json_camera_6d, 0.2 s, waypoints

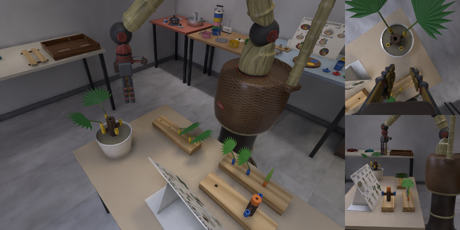R -200 -90 907, -2 77 63, -21 -62 76, 44. Camera 827, 0 -77 -64
{"arm": {"position": [-0.200, -0.090, 0.907], "rotation": [-0.978, 0.113, -0.173, -0.206, -0.622, 0.755], "gripper": 0.044}}

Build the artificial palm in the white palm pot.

{"arm": {"position": [-0.146, -0.078, 0.925], "rotation": [-0.778, 0.393, -0.491, -0.629, -0.498, 0.597], "gripper": 0.044}}
